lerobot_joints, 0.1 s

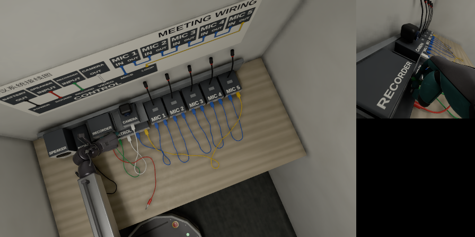R joints 0 78 260 -42 -68 112, 845 -113 84, 31 -2 -95, -5 -100 0, 0, tips 17 37 105, 20 56 103, 7 31 73, -8 28 69, -16 29 61. Torso joints 699. Base. Camera 560 -367 1404, 17 -7 -98, -42 -91 0
{"j1.pos": -0.2, "j2.pos": 78.2, "j3.pos": 259.5, "j4.pos": -41.6, "j5.pos": -68.4, "j6.pos": 111.7, "grip.pos": 0, "thumb_x.pos": 16.8, "thumb_y.pos": 37.2, "thumb_z.pos": 104.8, "index_x.pos": 19.6, "index_y.pos": 55.7, "index_z.pos": 103.0, "middle_x.pos": 6.5, "middle_y.pos": 31.3, "middle_z.pos": 72.7, "ring_x.pos": -7.6, "ring_y.pos": 27.8, "ring_z.pos": 68.9, "little_x.pos": -15.7, "little_y.pos": 29.3, "little_z.pos": 60.9, "t1.pos": 698.9, "forward.pos": 0.0, "left.pos": 0.0, "turn_left.pos": 0.0}

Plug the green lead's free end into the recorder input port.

{"j1.pos": -0.2, "j2.pos": 78.3, "j3.pos": 265.3, "j4.pos": -41.6, "j5.pos": -68.4, "j6.pos": 111.6, "grip.pos": 0, "thumb_x.pos": 20.3, "thumb_y.pos": 57.8, "thumb_z.pos": 89.4, "index_x.pos": 23.5, "index_y.pos": 37.4, "index_z.pos": 88.4, "middle_x.pos": 6.5, "middle_y.pos": 31.4, "middle_z.pos": 73.2, "ring_x.pos": -8.1, "ring_y.pos": 27.8, "ring_z.pos": 65.9, "little_x.pos": -14.7, "little_y.pos": 29.7, "little_z.pos": 64.0, "t1.pos": 698.9, "forward.pos": 0.1, "left.pos": 0.0, "turn_left.pos": 0.0}
